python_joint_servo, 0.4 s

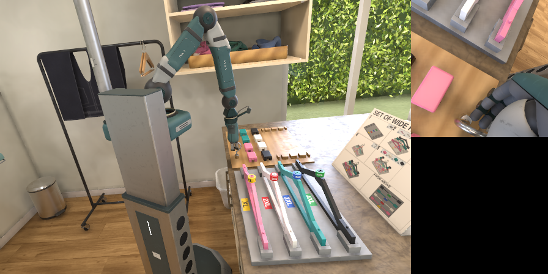R joints 46 37 136 7 120, 314 -234 94, 58 14 -80, -78 -19 -60, 32, tips 15 23 124, 21 70 126, 4 70 126. Torso joints 852. Base. Camera -671 -659 603, 78 48 -39, 48 -87 -10
arm.servo_j([0.808, 0.638, 2.375, 0.129, 2.094])
arm.gripper.move(0.032)
arm.move_thumb(0.015, 0.023, 0.124)
arm.move_index(0.021, 0.070, 0.126)
arm.move_middle(0.004, 0.070, 0.126)
torso.move(0.852)
base.move(0.000, 0.000, 0.000)

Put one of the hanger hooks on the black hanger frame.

arm.servo_j([0.793, 0.650, 2.364, 0.128, 2.101])
arm.gripper.move(0.031)
arm.move_thumb(0.015, 0.024, 0.124)
